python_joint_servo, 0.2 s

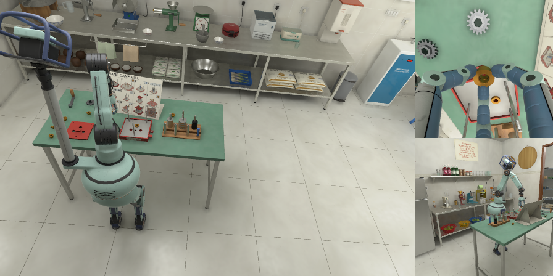R joints -12 13 126 -2 33 61, 356 82 142, 0 1 -100, 68 -73 -1, 24, tips 0 -20 146, 17 10 146, -17 9 146. Torso joints 279. Base. Camera -1055 -401 1437, 68 -11 -73, -3 -99 11
arm.servo_j([-0.211, 0.228, 2.203, -0.029, 0.573, 1.059])
arm.gripper.move(0.024)
arm.move_thumb(0.000, -0.020, 0.146)
arm.move_index(0.017, 0.010, 0.146)
arm.move_middle(-0.017, 0.009, 0.146)
torso.move(0.279)
base.move(0.000, 0.000, 0.000)

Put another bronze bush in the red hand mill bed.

arm.servo_j([-0.086, 0.151, 2.269, -0.021, 0.595, 0.902])
arm.gripper.move(0.009)
arm.move_thumb(0.000, -0.004, 0.139)
arm.move_index(-0.001, -0.002, 0.135)
arm.move_middle(0.003, 0.000, 0.135)
